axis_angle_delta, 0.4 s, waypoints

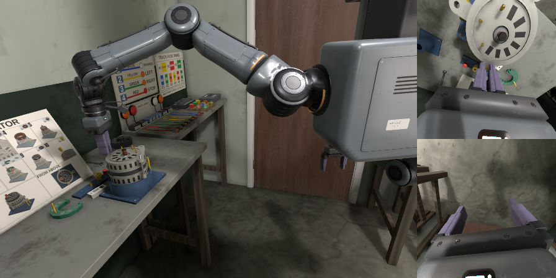R 480 -204 645, 0 0 -100, 0 100 0, 94. L 174 801 985, 1 0 -100, -100 8 -1, 9. Base. Camera -547 474 1288, 92 -3 -38, -6 -100 -7

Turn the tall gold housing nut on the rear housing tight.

right position: 0.0 0.1 0.0
left position: 0.0 0.1 0.1; rotation: 0.02 0.01 -1.00 32.8; gripper: 2.4
